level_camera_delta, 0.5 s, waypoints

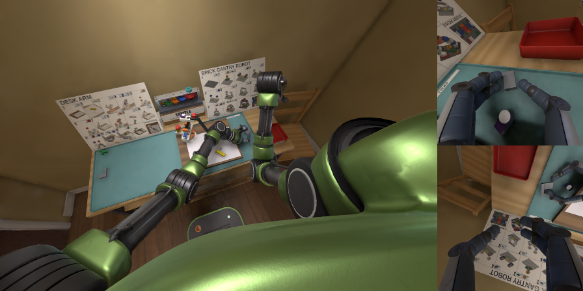R 253 526 576, 7 92 38, -80 28 -53, 34, tips 0 -26 145, 12 25 147, -12 25 146. L 173 744 517, 65 49 58, 52 27 -81, 28, tips 0 23 145, 12 -22 146, -12 -22 146. Base. Camera 771, 0 87 50, 100 0 0

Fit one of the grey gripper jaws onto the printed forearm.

R500500500500500500501t500500500i500500500m500500500 L503504504500500500501t500500501i500501500m500501500 B500500500
